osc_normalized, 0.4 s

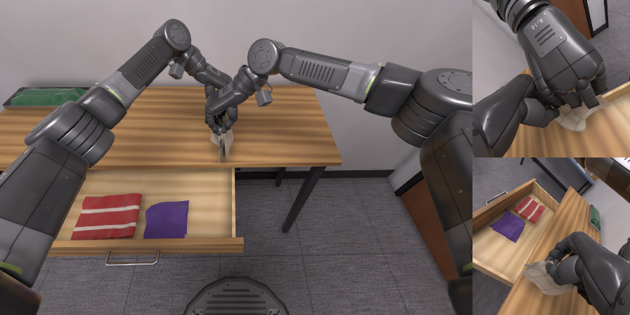R 507 38 963, 0 1 -100, -4 100 1, 0, tips 15 45 121, 19 58 125, 4 56 125, -13 52 123, -28 53 109. L 589 44 964, -6 -1 -100, -4 100 -1, 0, tips 16 -37 124, 21 -51 126, 4 -49 125, -12 -47 122, -28 -49 110. Base. Head 0 50. Camera 90 0 1379, 61 0 -79, 0 -100 0

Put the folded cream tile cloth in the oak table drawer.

[-0.077, -0.035, 0.011, 0.000, 0.000, 0.000, 1.00, 0.000, 0.000, 0.000, 0.000, 0.000, 0.000, 0.000, 0.000, 0.000, 0.000, 0.000, 0.000, 0.000, 0.000, 0.000, -0.079, -0.043, 0.010, 0.000, 0.002, -0.013, 1.00, 0.000, 0.000, 0.000, 0.000, 0.000, 0.000, 0.000, 0.000, 0.000, 0.000, 0.000, 0.000, 0.000, 0.000, 0.000, 0.000, 0.000, 0.000, 0.000, 0.000]
